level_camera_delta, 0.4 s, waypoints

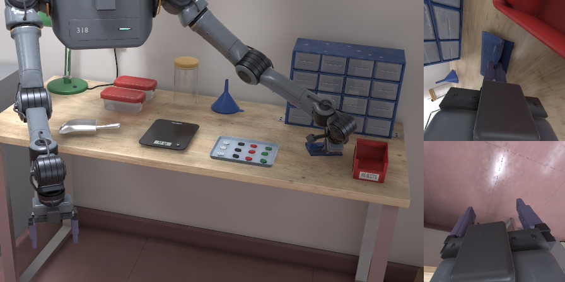R -370 971 1358, 0 100 0, -96 0 -28, 94. L 445 941 1923, -4 70 71, 4 71 -70, 6. Base. Camera 1749, 2 44 90, 100 -5 0

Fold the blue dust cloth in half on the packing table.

R500500501500500500500 L501501501501500500514 B500500500
